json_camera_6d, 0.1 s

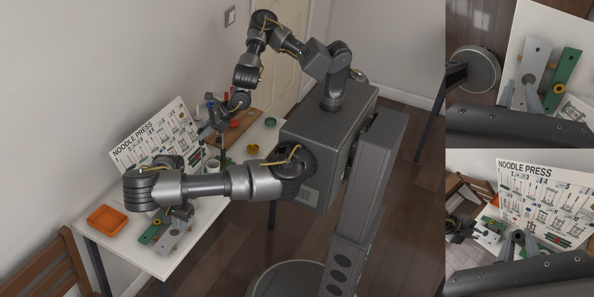R -81 -51 1652, -70 60 39, -14 -65 75, 21. L -154 272 1593, 1 75 66, -87 -32 38, 24. Base. Camera 1322, -1 -75 -66
{"right": {"position": [-0.081, -0.051, 1.652], "rotation": [-0.705, -0.467, -0.534, -0.138, -0.647, 0.749], "gripper": 0.021}, "left": {"position": [-0.154, 0.272, 1.593], "rotation": [-0.499, 0.572, -0.651, -0.867, -0.324, 0.379], "gripper": 0.024}, "base": [0.000, 0.000, 0.000]}

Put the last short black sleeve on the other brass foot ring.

{"right": {"position": [-0.081, -0.049, 1.653], "rotation": [-0.707, -0.465, -0.533, -0.139, -0.647, 0.750], "gripper": 0.009}, "left": {"position": [-0.154, 0.273, 1.593], "rotation": [-0.499, 0.572, -0.651, -0.867, -0.324, 0.379], "gripper": 0.024}, "base": [0.000, 0.000, 0.000]}
